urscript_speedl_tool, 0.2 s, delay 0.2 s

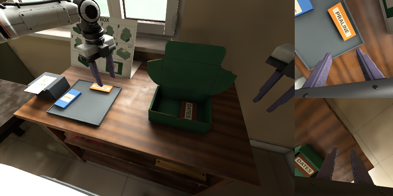R 375 316 273, -1 100 0, 46 0 -89, 34. L -179 363 452, 0 100 -1, 57 1 82, 63. Base. Head 17 47. Camera 478, 0 73 68, 100 0 0

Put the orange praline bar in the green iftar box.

speedl(in_tool([0.000, 0.000, 0.000, 0.00, 0.00, 0.00]), a=5) # right
rq_move(187) # right
speedl(in_tool([0.126, 0.036, 0.090, 0.02, 0.02, -0.69]), a=5) # left
rq_move(130) # left
set_base([0.000, 0.000, 0.00])
set_head([0.00, 0.00])
